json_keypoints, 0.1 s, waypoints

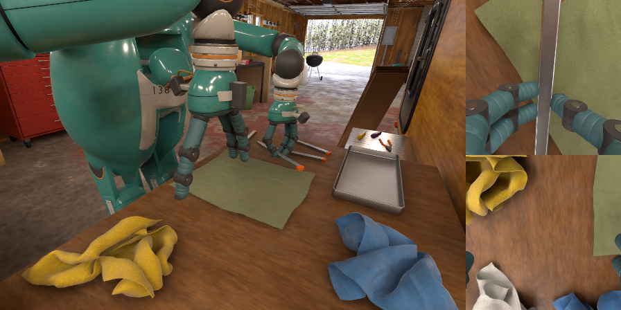R 453 -229 960, 0 0 -100, 0 100 0, 126, tips 0 -75 146, 12 74 147, -12 74 147. L 427 115 859, 0 -1 -100, -46 -89 1, 9, tips 0 14 145, 12 -11 147, -12 -12 146. Base. Camera 655 -511 1138, -47 78 -41, 85 53 3
{"right": {"points": [452.7, -229.5, 1079.5, 452.7, -302.4, 959.4, 452.9, -156.3, 959.6], "thumb": [0.0, -74.9, 145.6], "index": [11.5, 73.6, 146.7], "middle": [-11.5, 73.6, 146.7]}, "left": {"points": [427.6, 115.9, 979.4, 420.8, 102.6, 859.5, 434.1, 128.1, 859.3], "thumb": [0.0, 14.3, 144.9], "index": [11.5, -11.4, 146.7], "middle": [-11.5, -11.8, 146.3]}, "base": [0.0, 0.0, 0.000]}

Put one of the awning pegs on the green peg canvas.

{"right": {"points": [452.2, -229.5, 1079.8, 453.1, -302.4, 959.7, 453.3, -156.3, 959.9]}, "left": {"points": [435.4, 93.5, 980.8, 429.4, 85.6, 860.8, 442.8, 100.4, 860.8], "thumb": [0.0, 0.6, 138.9], "index": [11.5, -0.9, 142.1], "middle": [-11.5, -2.6, 142.1]}, "base": [0.2, 0.0, 0.000]}
